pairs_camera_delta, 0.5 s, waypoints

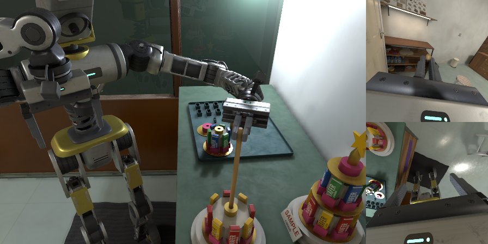R -237 19 536, 2 84 55, -82 33 -47, 110. L 126 28 558, -32 53 -78, -95 -16 28, 10. Base. Camera 1525, -2 -84 -55

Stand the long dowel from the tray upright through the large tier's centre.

L: position x=+2 y=+53 z=+35 grip=-10 | base forward=+0 left=+0 turn_left=+0.0
